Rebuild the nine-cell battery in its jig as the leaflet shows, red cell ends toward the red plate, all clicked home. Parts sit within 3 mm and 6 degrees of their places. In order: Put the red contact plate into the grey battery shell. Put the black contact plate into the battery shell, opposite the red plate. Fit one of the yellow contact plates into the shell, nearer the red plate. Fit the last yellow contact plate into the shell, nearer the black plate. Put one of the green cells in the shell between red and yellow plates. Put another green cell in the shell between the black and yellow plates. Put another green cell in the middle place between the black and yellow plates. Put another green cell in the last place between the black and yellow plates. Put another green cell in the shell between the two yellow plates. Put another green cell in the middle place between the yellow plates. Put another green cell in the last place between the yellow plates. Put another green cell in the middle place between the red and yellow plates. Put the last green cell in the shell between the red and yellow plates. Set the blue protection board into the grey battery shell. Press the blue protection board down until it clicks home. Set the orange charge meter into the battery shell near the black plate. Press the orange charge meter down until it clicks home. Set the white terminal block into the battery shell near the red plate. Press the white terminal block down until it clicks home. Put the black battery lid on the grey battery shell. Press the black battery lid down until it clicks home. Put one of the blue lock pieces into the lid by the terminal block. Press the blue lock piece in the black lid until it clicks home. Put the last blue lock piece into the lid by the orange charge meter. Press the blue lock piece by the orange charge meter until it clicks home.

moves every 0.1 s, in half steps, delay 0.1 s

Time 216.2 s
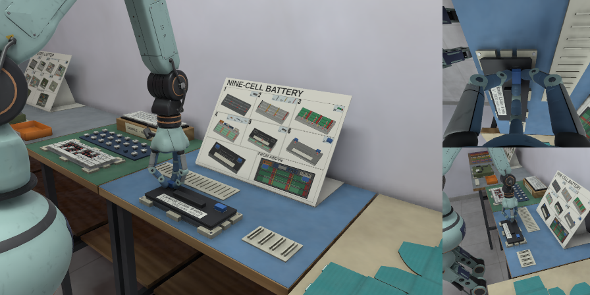C520 R470603457502600495595499531017t500484646i515508646m486508646e447460435

R498506500
R500504500
R500504500m501499499
hold
hold
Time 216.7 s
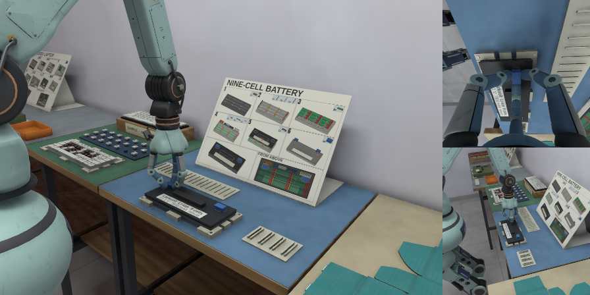C520 R470604457503600495595499530017t500484646i515508646m486508646e447460436

Ri498498499m501499500
Rt500501500i499499500m501500500
Rt500499500i501501500m499501500
Rt500497500i503502500m497502500
Rt500495500i504502500m496502500
Rt500496500
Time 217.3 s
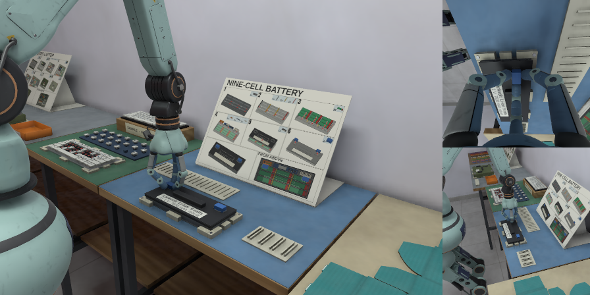C520 R469604457503600495595499530022t500481646i516510645m483510646e447460436

R500500500
Rt500498500i503501501
Rt500499500i503501501
R500492500
R500484500i503501501
R500480500i500501500m499501500
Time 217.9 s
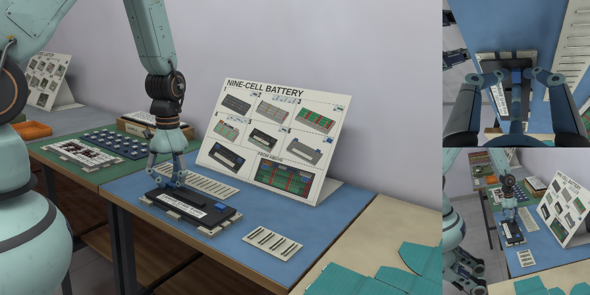C520 R470602457503600495595499530028t500478646i520511646m482511646e446459435

R500480500t500499500
Rt500499501
Ri500500501m499501501
R500500500t500499501
hold
Rt500505500i496497500m505497500
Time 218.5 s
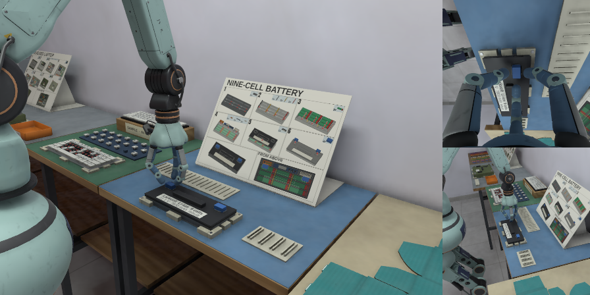C520 R470599457503600495595499530030t500477647i520512647m480512647e445457433

R500500500500496500500i495497500
R500500500502490500500t500505500i495497500m505497500
R498500500502476501500t500505500i495497500m505497500
R498500500503464503500t500505500i495497500m505497500
R498500500503458503500t500505500i495497500m505497500
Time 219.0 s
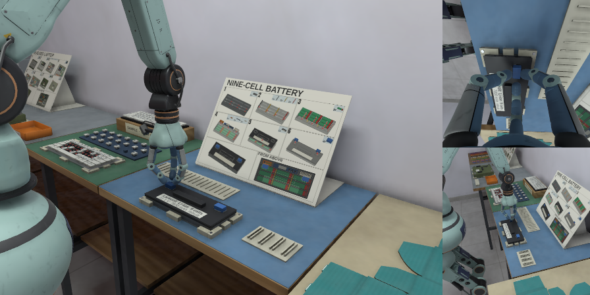C520 R469599457503600497591499542017t500484647i514508647m486508647e445457433

R498500500505454503500t500505500i495497500m505497500
R499500502505454503500t500505500i495497500m505497500
R499500502504460501500t500505500i494497500m505497500
R500500500502470501500t500505500i494497499m506496499
R500500500502484501500t500505500
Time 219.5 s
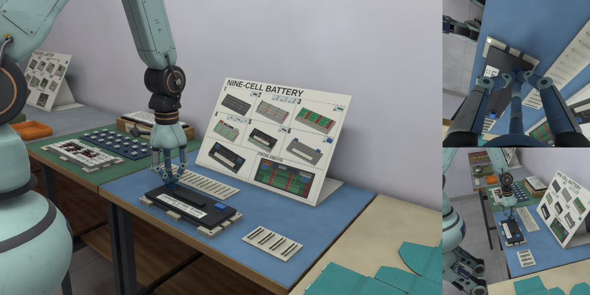C520 R469599457501600501566498575001t500492647i507504648m493504648e445457432

R500506500500494500500t500509496i488493493m512493493
R498510500500498500500t500505497i493496496m507496496
R498514500t500505497i493496496
R500518500
R500522500i493497497
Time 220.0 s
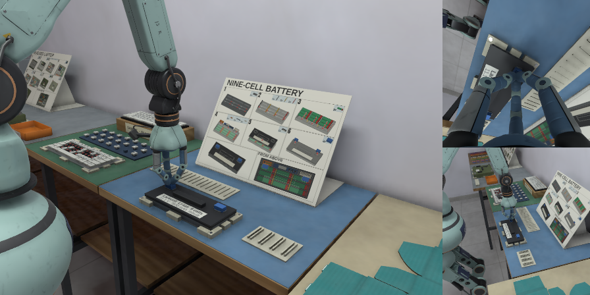C520 R469601457501600502564497577000t500492647i506502647m494503647e446458432

R500526498i494497497
R498530499t500510495i488494494m512494494
R498534499t500522487i474487481m526486481
R498536499t500531477i464481466m536480466
R500534498t500532476i463480464m536480464
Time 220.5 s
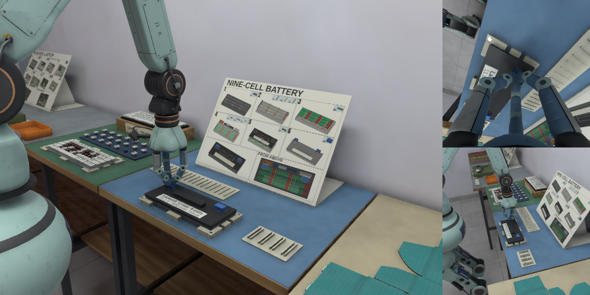C520 R469601457502600502564497577000t500493647i505502646m495502645e446458433

R500526500i464480465m536480465
R500518500t500531477
R500510500
R500506500
R500504500
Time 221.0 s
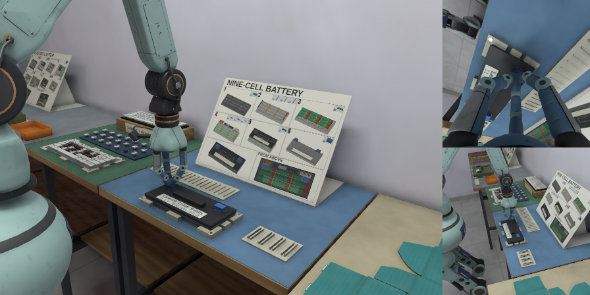C520 R469601457501600502564498577000t500493646i505502645m495502645e446458432

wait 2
R500498500t500526481i469483471m531483471
R500488500t500503494i491496490m509496490
R500472500t500481499i520513500m480512500
R498456499t500469501i530519501m469519501
R492440492
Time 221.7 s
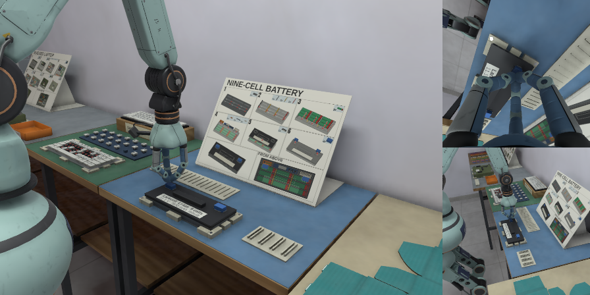C520 R469597457501600502564498577011t500485645i511506644m489506644e443454429

R488430485t500481501
R485430483
R485440483
R488450486
R491462488
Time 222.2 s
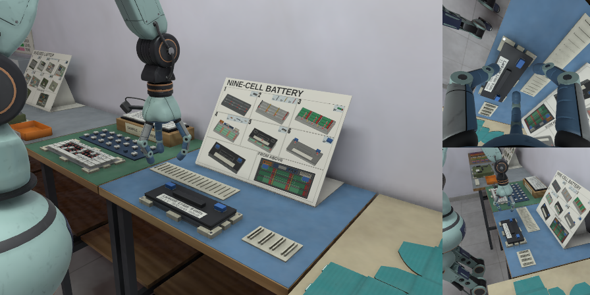C520 R465579453501600502564497577066t500459647i535520647m464521647e431444416

R493476489
R494486493
hold
hold
hold
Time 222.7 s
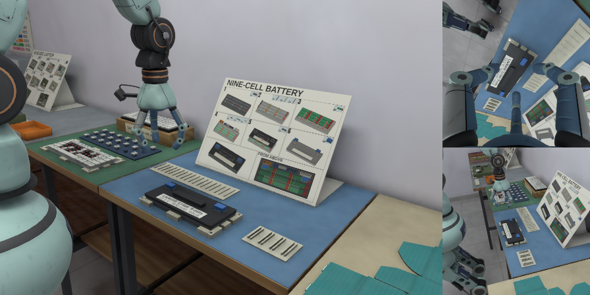C520 R464574451501600502564498577066t500459647i535521647m464521647e428442413

hold
hold
hold
hold
hold
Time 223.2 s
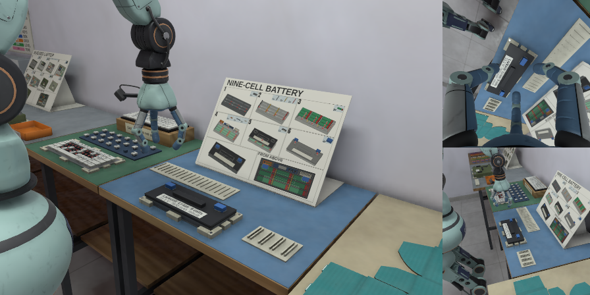C520 R464574452501600502564498577066t500459647i535521647m464521647e428442413

hold
hold
hold
hold
hold
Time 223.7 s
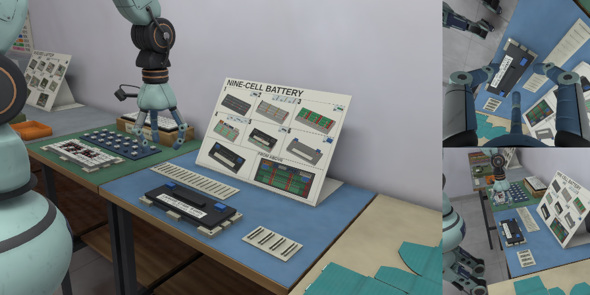C520 R464574452501600502564498577066t500459647i535521647m464521647e428442413

done
